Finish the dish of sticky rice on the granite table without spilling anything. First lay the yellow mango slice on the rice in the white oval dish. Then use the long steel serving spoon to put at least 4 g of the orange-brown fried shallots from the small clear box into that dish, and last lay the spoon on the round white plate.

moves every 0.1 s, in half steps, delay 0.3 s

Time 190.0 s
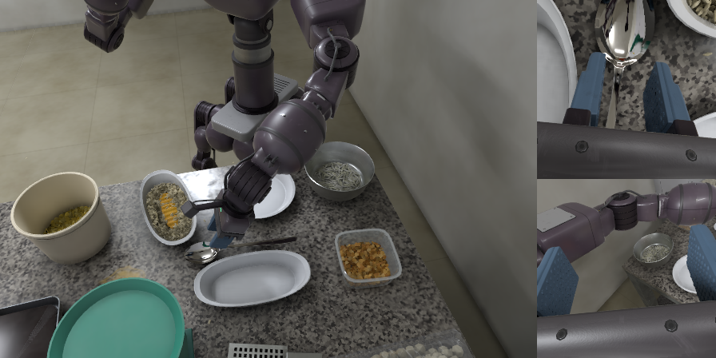C548 R444580479584507447446516417094e368648534 L467685369455589490479500598035e534623443

hold
hold
hold
hold
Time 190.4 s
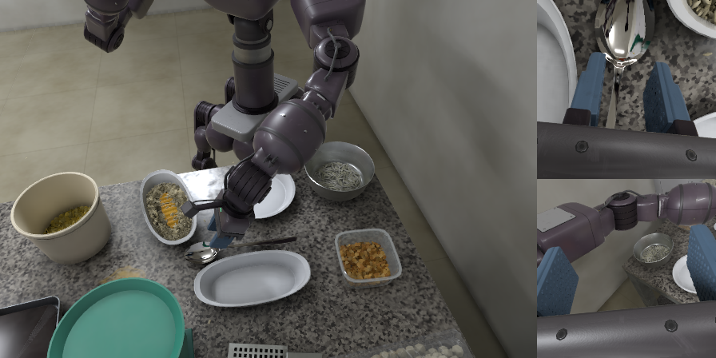C548 R444580479584507447446516417094e368648534 L467685369455589490479500598035e534623443

hold
hold
L513504502
L527510504
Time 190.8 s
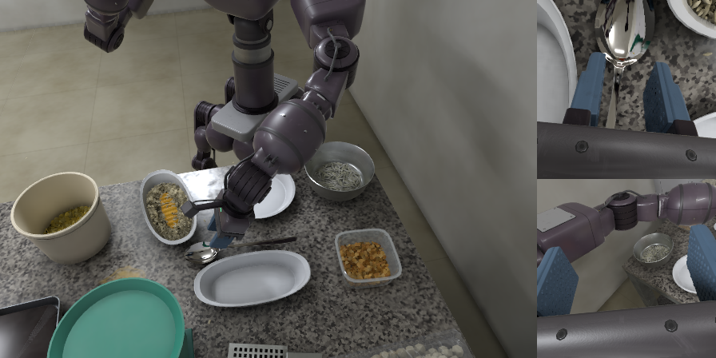C548 R444580479584507447446516417094e368648534 L467685369455589490479500598035e534623443

L544518506
L551520506
L553524507499498503500
L544526506
